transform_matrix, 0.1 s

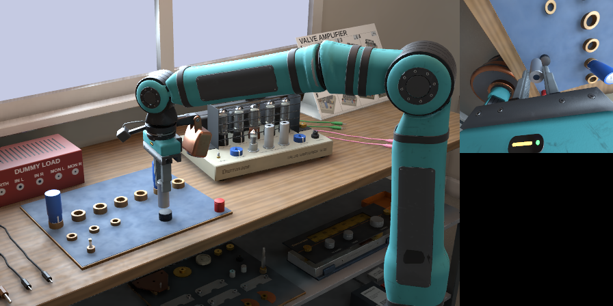R 608 193 116, 0 0 -100, 93 -36 0, 26. Camera -352 1100 762, 59 -70 -40, -76 -64 1
matrix: 0.356 0.934 -0.002 0.608 0.934 -0.356 0.000 0.193 -0.001 -0.002 -1.000 0.116; gripper: 0.026

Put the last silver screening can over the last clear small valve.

matrix: 0.358 0.934 -0.002 0.617 0.934 -0.358 -0.004 0.128 -0.004 0.000 -1.000 0.136; gripper: 0.000
